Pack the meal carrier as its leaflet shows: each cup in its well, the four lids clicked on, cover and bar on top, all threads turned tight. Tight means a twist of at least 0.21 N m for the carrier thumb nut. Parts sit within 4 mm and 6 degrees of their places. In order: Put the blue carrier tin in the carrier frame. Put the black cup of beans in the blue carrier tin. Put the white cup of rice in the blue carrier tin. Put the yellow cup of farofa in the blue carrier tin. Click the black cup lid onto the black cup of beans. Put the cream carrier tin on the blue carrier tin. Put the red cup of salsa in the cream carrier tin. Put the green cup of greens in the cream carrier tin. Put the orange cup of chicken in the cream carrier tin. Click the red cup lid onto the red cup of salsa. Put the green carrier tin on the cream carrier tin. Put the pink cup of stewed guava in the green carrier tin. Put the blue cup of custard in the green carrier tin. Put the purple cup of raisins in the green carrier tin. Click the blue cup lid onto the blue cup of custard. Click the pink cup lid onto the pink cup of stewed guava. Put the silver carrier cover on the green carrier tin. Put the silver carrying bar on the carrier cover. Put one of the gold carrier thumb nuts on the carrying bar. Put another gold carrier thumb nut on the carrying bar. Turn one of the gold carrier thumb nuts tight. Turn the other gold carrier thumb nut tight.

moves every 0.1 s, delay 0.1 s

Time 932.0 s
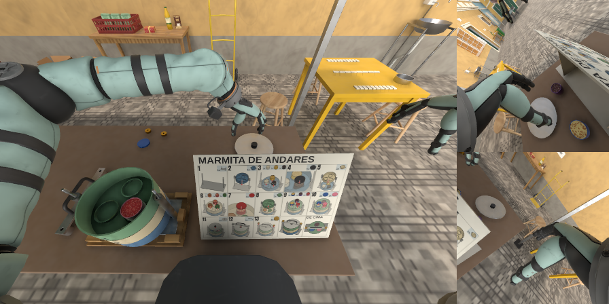C551 R601565314500600500483500599081t513490603i518589604m503590605e619513219 L512586338500600499401500487068t512501605i518421606m503421605e422537306 E500543

L487541515501515500500
L486543505501514500500e501533501
L486544497501514500500e498531498
L487545491501515500500e499532497
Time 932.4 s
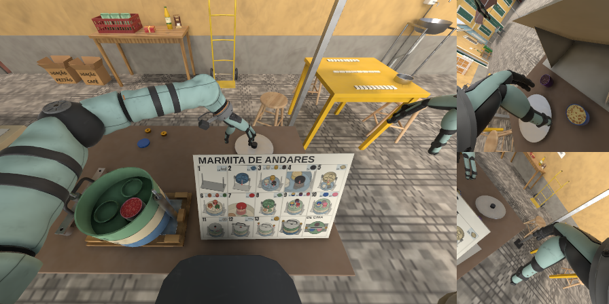C551 R601565314500600500483500599081t513490603i518589604m503590605e619513219 L506605343500600500400500510068t512501605i518421606m503421605e423554308 E500543

L487545490500515500500e501532496
L490542491500512500500e504529496
L493536493500509500500e506524497
L496526496500507500500
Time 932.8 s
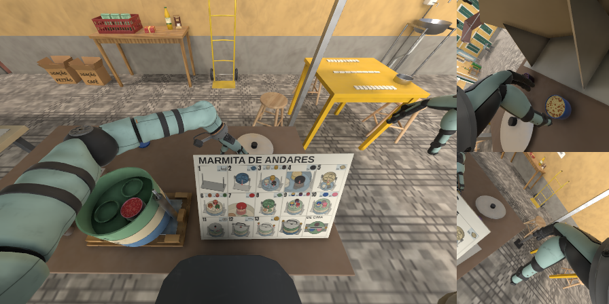C551 R601565314500600500483500599081t513490603i518589604m503590605e619514219 L502625340500600500405501530068t512501605i518421606m503421605e423568306 E500543

L498516498501504500500
L499506498501502500500
L499500498
hold
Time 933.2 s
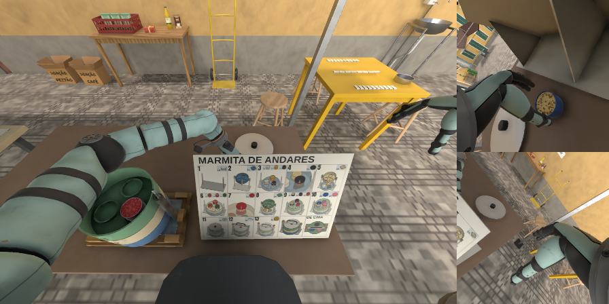C551 R601565314500600500483500599081t513490603i518589604m503590605e619513219 L501631339501600500407501536068t512501605i518421606m503421605e425573305 E500543

hold
L499504500t500498500i500502500m500502500
L500511500t501495500
L500517499t500498500i500501500m500501500
L499519499t500495500i500503500m500502500
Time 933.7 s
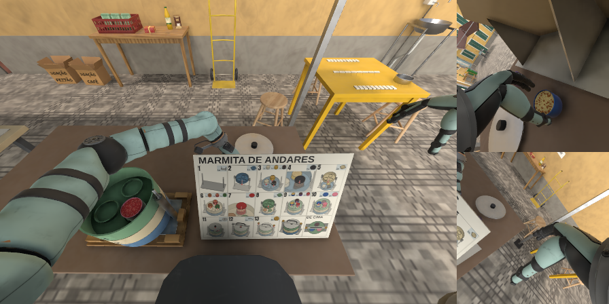C551 R601565314500600500483500599081t513490603i518589604m503590605e619513219 L501634339501600500407501535065t513499605i518422606m503422605e426575305 E500543

L499516499t500501500i500500499m501500500
L499510499m500499500
L500504499i500498500m500499500
hold
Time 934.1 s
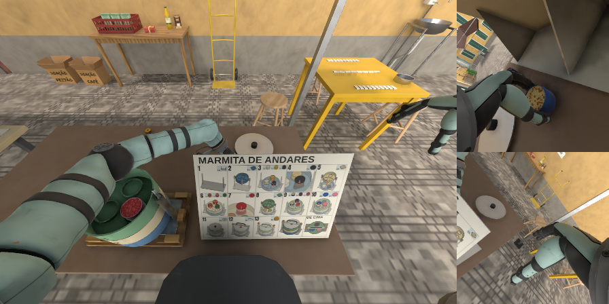C551 R601565314500600500483500599081t513490603i518589604m503590605e619513219 L501641339501600500407501535062t513498605i518423605m504422605e428579304 E500543

Lt500501500
hold
Lt500498500i500503500m500503500
Lt500492500i500508500m500508500
Lt500499500i500501500m500501500
Lt500494500i500503500m500502500
